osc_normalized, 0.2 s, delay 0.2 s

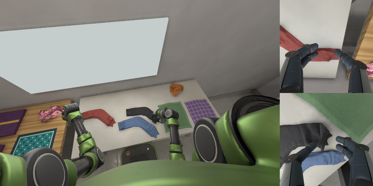R 350 -235 865, 0 0 -100, -77 -64 0, 50, tips 0 -34 145, 12 33 147, -12 33 147. L 439 455 932, 0 0 -100, 3 100 0, 42, tips 0 30 145, 12 -29 147, -12 -29 147. Base. Head -11 57. Camera 101 -12 1750, 53 -10 -84, -19 -98 0

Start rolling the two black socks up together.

[0.011, 0.038, -0.039, -0.001, 0.001, -0.124, 0.21, 0.000, 0.000, 0.000, 0.000, 0.000, 0.000, 0.000, 0.000, 0.000, 0.000, 0.000, 0.000, 0.000, 0.000, 0.000, 0.33, 0.000, 0.000, 0.000, 0.000, 0.000, 0.000, 0.000, 0.000, 0.000, 0.000, 0.000, 0.000, 0.000, 0.000]
